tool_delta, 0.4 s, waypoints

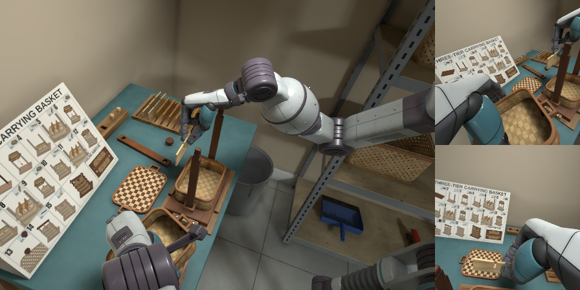R 5 579 618, -21 94 -28, -85 -4 52, 0, tips 21 48 153, 25 67 155, 9 55 79. L -57 610 304, 24 94 26, 73 0 -68, 119, tips 23 24 147, 30 -117 154, 6 -115 154. Base. Camera 795, 10 69 71, 99 -15 0

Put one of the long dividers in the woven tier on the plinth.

R476438542505499501500t501510497i501490497m500500500 L501500500500499499486t498495501i501501500m500513499 B500500500
